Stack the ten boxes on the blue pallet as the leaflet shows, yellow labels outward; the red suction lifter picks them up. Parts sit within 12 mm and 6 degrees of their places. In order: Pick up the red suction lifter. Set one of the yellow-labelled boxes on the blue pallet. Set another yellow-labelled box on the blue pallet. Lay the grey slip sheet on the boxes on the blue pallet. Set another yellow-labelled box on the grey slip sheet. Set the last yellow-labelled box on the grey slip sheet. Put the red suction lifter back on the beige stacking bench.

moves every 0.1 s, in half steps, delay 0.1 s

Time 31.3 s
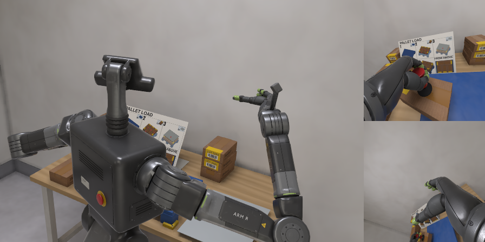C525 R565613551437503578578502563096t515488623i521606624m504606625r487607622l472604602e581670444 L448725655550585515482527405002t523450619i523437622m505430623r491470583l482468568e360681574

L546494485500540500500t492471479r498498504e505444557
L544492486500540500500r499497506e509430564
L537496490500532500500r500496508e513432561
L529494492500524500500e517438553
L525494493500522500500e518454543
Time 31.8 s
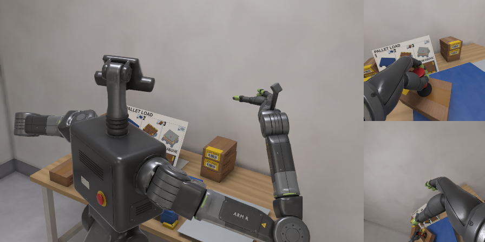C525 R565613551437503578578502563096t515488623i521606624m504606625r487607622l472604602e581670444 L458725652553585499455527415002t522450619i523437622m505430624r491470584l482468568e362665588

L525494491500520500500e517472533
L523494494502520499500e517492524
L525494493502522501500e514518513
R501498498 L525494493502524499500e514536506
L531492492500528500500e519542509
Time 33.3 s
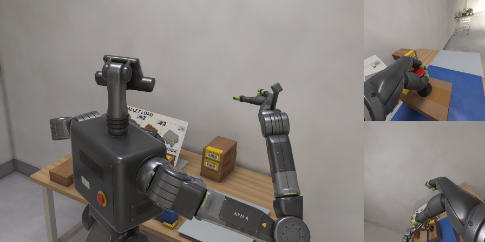C525 R565613551437503578578502563096t515488623i521606624m504606625r487607622l472604602e581670444 L485726646534585459406526477002t522450619i523437622m505430624r491470584l482468568e391683609

L512490497
hold
hold
hold
hold
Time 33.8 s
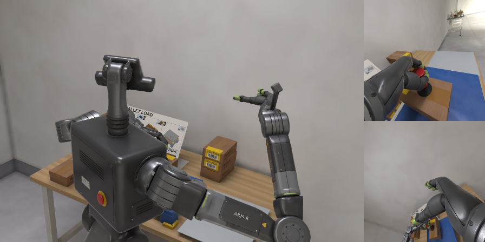C525 R565613551437503578578502563096t515488623i521606624m504606625r487607622l472604602e581670444 L486725645532585458406527481002t522450619i523437622m505430624r491470584l482468568e393684610

hold
L498504501503496495500
L496516501502494493500
L498522501501494496500
L499516498
L500512500
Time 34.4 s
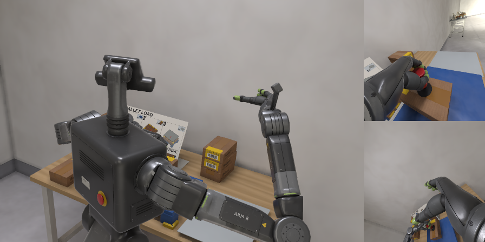C525 R565613551437503578578502563096t515488623i521606624m504606625r487607622l472604602e581670444 L486729646536584460407529478002t522450619i523437622m505430624r491470584l482468568e393687608

L499512498502500499500
L499512498
L501510498
L504508499499500511500
L508504500495500520500
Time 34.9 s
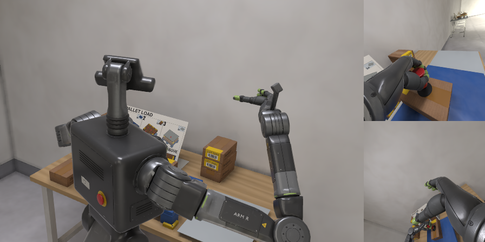C525 R565613550437503578578502563096t515488623i521606624m504606625r487607622l472604602e581670444 L486732646537584461407530478001t522450619i523437622m505430624r491470584l482468568e394688608

L515504500493500527500
L519502501494500531500
L517504502494500531500
L515504502493500529500
L511506501496500522500
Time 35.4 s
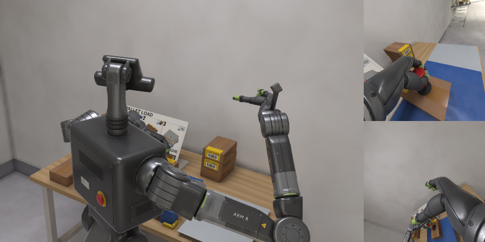C525 R565613550437503578578502563096t515488623i521606624m504606625r487607622l472604602e581670444 L489730647519588456403509476002t522450619i523438622m506429624r491470584l482468568e400684613

L508506500497500518500
hold
hold
L497508497
hold
hold
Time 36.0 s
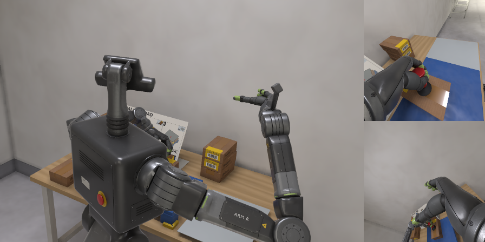C525 R565613550437503578578502563096t515488623i521606624m504606625r487607622l472604602e581670444 L491730647511588455403500476001t522450619i523438622m506429624r491470584l482468568e403684615

L502482499
L510454506499498498500
L531434523501490489500
L553436535502482483500
L570444543505478480500e536502509
L575448548506476478500e540502510
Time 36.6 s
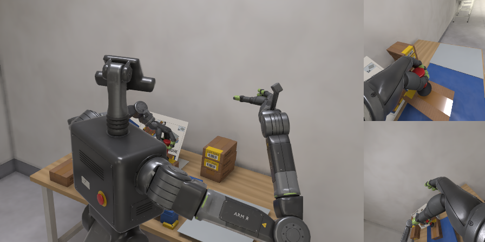C525 R565613551437503578578502563096t515488623i521606624m504606625r487607622l472604602e581670444 L498719653522587456405508469001t522449619i523437622m506429624r491470584l482468568e408683617

L565460540507478479500
L550470530508482483500
L527484515
hold
L499496498
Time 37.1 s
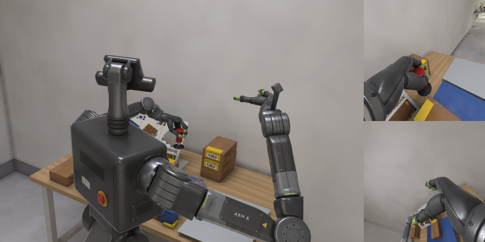C525 R566613551437503578578502563096t515488623i521606624m504606625r487607622l472604602e581670444 L511712662538586465412521457001t522449619i523437622m506429624r491470584l482468568e414684618

hold
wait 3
L497498497
hold
L498498499
hold
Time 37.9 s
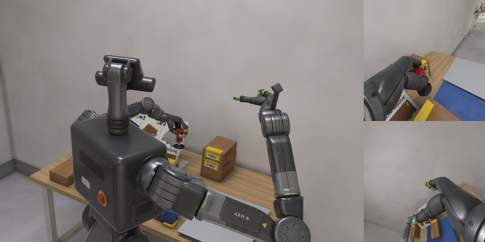C525 R565613551437503578578502563096t515488623i521606624m504606625r487607622l472604602e581670444 L511712662538586466412521457001t522449619i523437622m506429624r491470584l482468568e413684618

hold
hold
B503502498
B513506492
B527513484
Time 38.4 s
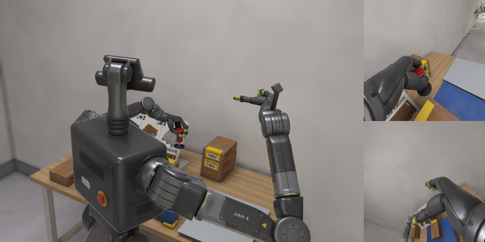C525 R566613550438503579579502562096t515488623i521606624m504606625r487607622l472604602e581670445 L513711662538586466412522458001t522449619i523437622m506429624r491470584l482468568e415684621

L504504507 B539519476
B547522471
B552524469
B550523470
B544521473
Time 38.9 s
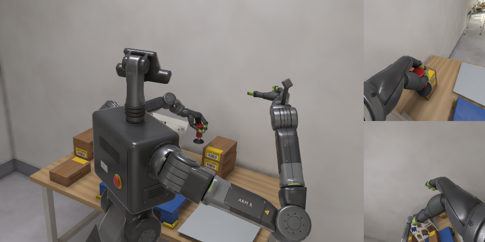C525 R584614567447503585585502553096t515488623i521606624m504606625r487607622l472604602e586670458 L542713683534586461408521467001t522449619i523437622m506429624r491470584l482468568e440684650

B534516479
B521510487
hold
hold
hold
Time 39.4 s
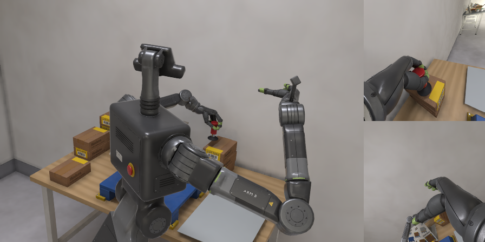C525 R590613570450503587587502550096t515488623i521606624m504606625r487607622l472604602e588670462 L554712689532586460407521471001t522449619i523437622m506429624r491470584l482468568e449684661

hold
hold
hold
hold
hold
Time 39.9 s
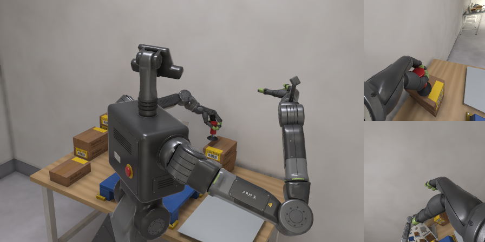C525 R591614571450503587587502550096t515488623i521606624m504606625r487607622l472604602e589670463 L554712689532586460407521471001t522449619i523437622m506429624r491470584l482468568e451684661

hold
R498498495 L519498503504494494500
L542502510505490487500
L551504512506486484500
L547502512507488486500
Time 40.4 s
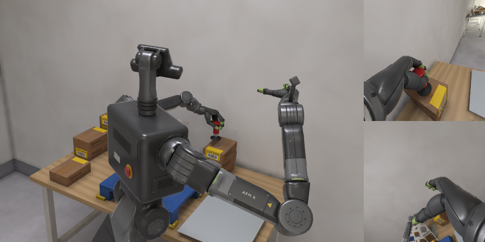C525 R590614571450503587587502550096t515488623i521606624m504606625r487607622l472604602e589670463 L560712691540584464410528466001t522449619i523437622m506429624r491470584l482468568e454686660

L528500505505492491500
hold
hold
L497498499
hold
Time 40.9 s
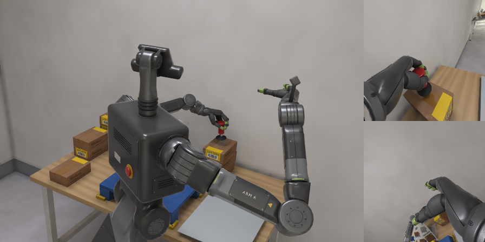C525 R590613571450503587587502550096t515488623i521606624m504606625r487607622l472604602e589670463 L564713692544584468413532464001t522449619i523437622m506429624r491470584l482468568e456688659

hold
L499512498501498502500
L500528500499498503500
L500538500497498503500
L500536500496498502500
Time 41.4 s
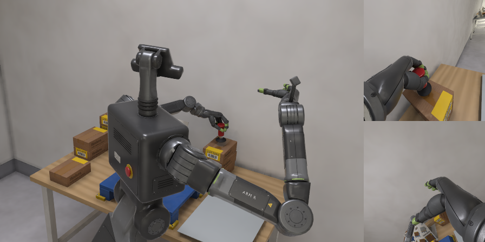C525 R590614571450503587587502550096t515488623i521606624m504606625r487607622l472604602e589670463 L564718692543584467412531463001t522449619i523437622m506429624r491470584l482468568e457689658

L500530500
L499524498501498502500
L500514500500500504500
L502508499499500507500
L502506499497500508500
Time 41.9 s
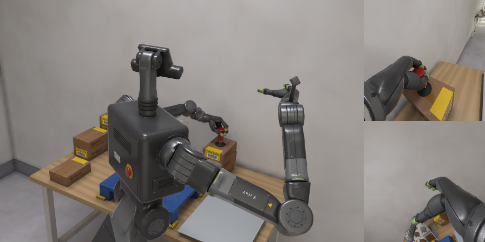C525 R590613570450503587587502550096t515488623i521606624m504606625r487607622l472604602e589670463 L565723693542585467412528461001t523449618i523437622m506429624r491470584l482468568e460691657

L502504499
L501494497
L498482496500500500500
L497462497
L497440497500500496500
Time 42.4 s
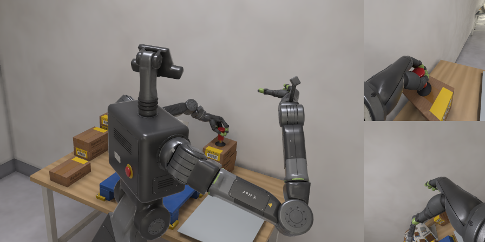C525 R591614571450503587587502550096t515488623i521606624m504606625r487607622l472604602e589670463 L565721693540585466412526461001t523449618i523437622m506429624r491470584l482468568e459689658

L497430497
L497436497
L497456499502500499500
hold
hold
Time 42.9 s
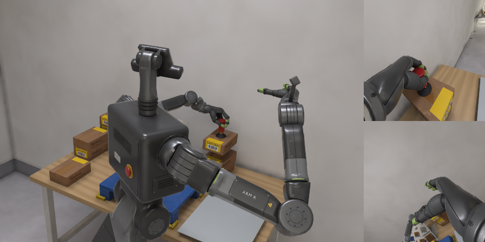C525 R590614571450503587587502550096t515488623i521606624m504606625r487607622l472604602e589670463 L565710693541585466412527461001t523449618i523437622m506429624r491470584l482468568e458686660

hold
hold
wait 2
L498490496
hold
hold
